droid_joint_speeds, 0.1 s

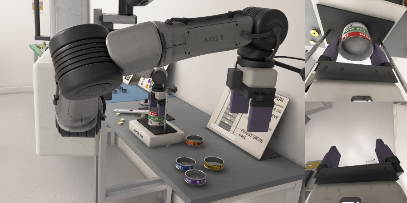R joints -1 122 17 101 125 -98 19, 386 -470 483, 0 0 -100, 0 -100 0, 94. L joints 88 95 -102 107 86 -77 33, 357 572 135, 1 0 -100, 35 -94 0, 81. Torso joints 353. Base. Camera 107 -1139 721, 12 95 -30, 99 -11 5

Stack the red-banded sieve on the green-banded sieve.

[0.00, 0.00, 0.00, 0.00, 0.00, 0.00, 0.00, 0.00, 0.00, 0.00, 0.00, 0.00, 0.00, 0.00, 0.00, 0.00, 0.000, 0.000, 0.000, 0.00]
